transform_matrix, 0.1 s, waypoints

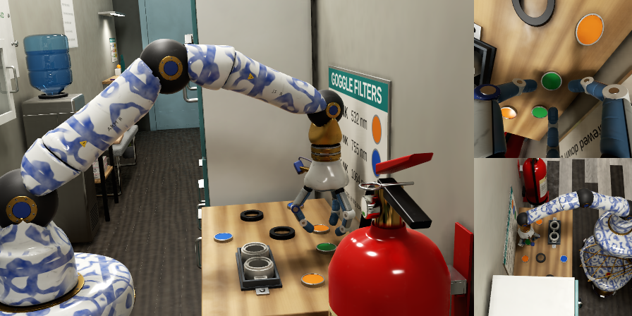R 633 -24 50, 0 -1 -100, 95 -30 1, 54, tips 0 -36 139, 30 17 138, -30 17 138. Camera 136 -942 461, 31 92 -24, 94 -33 -5
matrix: 0.303 0.953 0.001 0.633 0.953 -0.303 -0.015 -0.024 -0.014 0.006 -1.000 0.050; gripper: 0.054; thumb: 0.000 -0.036 0.139; index: 0.030 0.017 0.138; middle: -0.030 0.017 0.138

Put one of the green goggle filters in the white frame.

matrix: 0.303 0.953 0.006 0.634 0.953 -0.303 -0.016 -0.024 -0.013 0.011 -1.000 0.038; gripper: 0.057; thumb: 0.000 -0.037 0.139; index: 0.032 0.018 0.139; middle: -0.032 0.018 0.139
